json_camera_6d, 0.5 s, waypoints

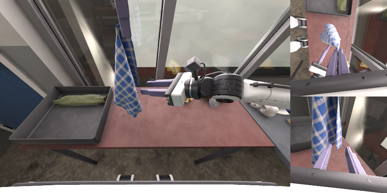R 8 -38 412, -77 -7 64, 52 -64 57, 44. L -49 -168 246, 1 49 87, -22 -85 48, 2. Base. Head 0 49. Camera 1276, 0 -66 -75
{"right": {"position": [0.008, -0.038, 0.412], "rotation": [-0.370, -0.766, -0.526, 0.521, -0.640, 0.565], "gripper": 0.044}, "left": {"position": [-0.049, -0.168, 0.246], "rotation": [-0.975, 0.198, -0.105, -0.224, -0.850, 0.477], "gripper": 0.002}, "base": [0.000, 0.000, 0.000], "head": [-0.002, 0.851]}

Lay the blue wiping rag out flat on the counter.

{"right": {"position": [-0.007, -0.033, 0.425], "rotation": [-0.317, -0.834, -0.452, 0.716, -0.523, 0.462], "gripper": 0.036}, "left": {"position": [-0.049, -0.168, 0.246], "rotation": [-0.974, 0.200, -0.105, -0.226, -0.849, 0.477], "gripper": 0.000}, "base": [0.000, 0.000, 0.000], "head": [-0.002, 0.851]}
